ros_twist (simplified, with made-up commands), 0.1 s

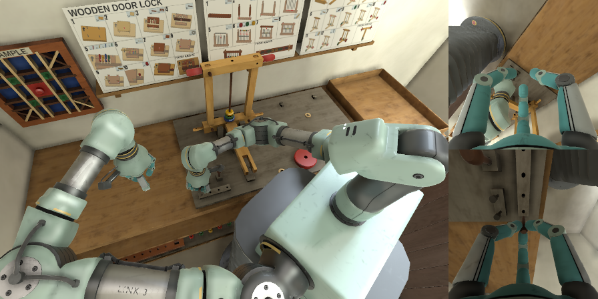R 431 62 914, 0 0 -100, -56 83 0, 9, tips 0 -11 146, 11 6 146, -12 6 146. L 470 229 1165, 1 0 -100, 71 71 1, 28, tips 0 22 146, 19 -11 146, -19 -11 146. Base. Camera 85 274 1780, 40 -40 -83, -69 -72 2

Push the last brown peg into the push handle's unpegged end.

right_twist: {linear: {x: -0.002, y: 0.002, z: 0.020}, angular: {x: 0.00, y: 0.00, z: 0.00}}
right_gripper: {position: 0.000}
right_thumb: {thumb_x: 0.000, thumb_y: 0.000, thumb_z: 0.000}
right_index: {index_x: 0.000, index_y: 0.000, index_z: 0.000}
right_middle: {middle_x: 0.000, middle_y: 0.000, middle_z: 0.000}
left_twist: {linear: {x: 0.000, y: 0.000, z: 0.000}, angular: {x: 0.00, y: 0.00, z: 0.00}}
left_gripper: {position: 0.027}
left_thumb: {thumb_x: 0.000, thumb_y: 0.000, thumb_z: 0.000}
left_index: {index_x: 0.000, index_y: 0.000, index_z: 0.000}
left_middle: {middle_x: 0.000, middle_y: 0.000, middle_z: 0.000}
cmd_vel: {linear: {x: 0.000, y: 0.000}, angular: {z: 0.00}}
